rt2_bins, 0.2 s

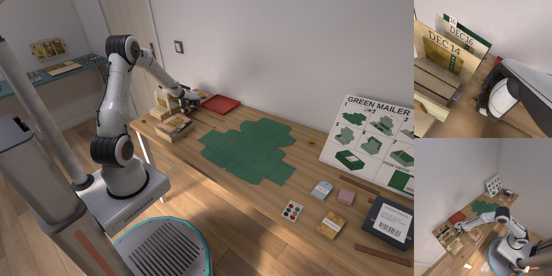R 684 294 9, 5 14 -99, 100 0 5, 5, tips 23 47 155, 26 85 156, 9 62 106, -14 57 94, -30 56 85. Base. Camera -144 -701 749, 55 58 -60, 66 -74 -10

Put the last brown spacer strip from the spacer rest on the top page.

0 128 128 139 128 128 128 245 129 129 128 128 128 128 128 128 128 128 128 128 128 128 128 128 128 128
